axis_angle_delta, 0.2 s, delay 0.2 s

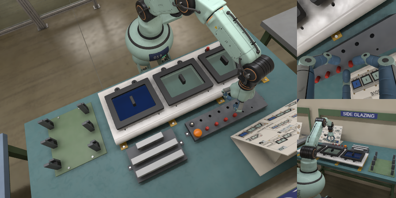R 600 112 85, -1 0 -100, 88 48 -1, 29, tips 0 -23 133, 20 12 133, -20 11 132. Base. Camera 809 -328 866, -46 11 -88, 43 90 -11

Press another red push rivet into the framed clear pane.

position: 4.4 -1.0 -3.8; rotation: -0.07 -1.00 0.00 0.6; gripper: 3.0; thumb: 0.0 -0.1 0.0; index: 0.0 -0.1 0.0; middle: 0.0 0.0 0.0
